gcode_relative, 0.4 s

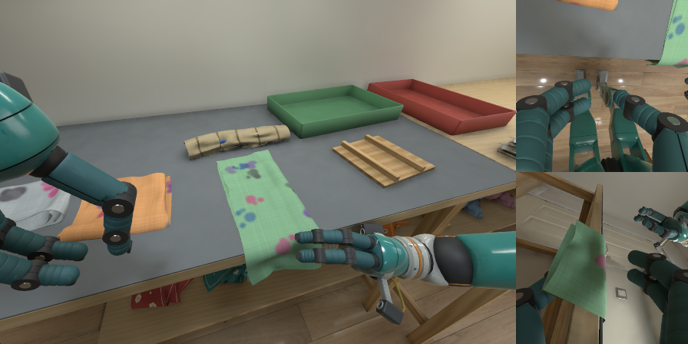R 343 -127 -7, 26 96 11, -42 1 91, 56, tips 0 -37 146, 12 36 146, -12 36 147. L 328 90 109, 1 -18 -98, 5 -98 18, 24, tips 0 21 145, 12 -20 147, -12 -20 146. Base. Head -15 38. Camera 192 -22 274, 76 -20 -62, -26 -97 0

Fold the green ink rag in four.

T1 G91 G1 X-12.9 Y16.0 Z2.7 A0.2 B-2.1 C0.0 S54.1
T1 M100 (thumb) 0.0 1.2 0.0
T1 M100 (index) 0.0 -1.3 0.9
T1 M100 (middle) 0.0 -1.3 0.0
T2 G91 G1 X0.0 Y0.0 Z0.0 A0.0 B0.0 C0.0 S24.1
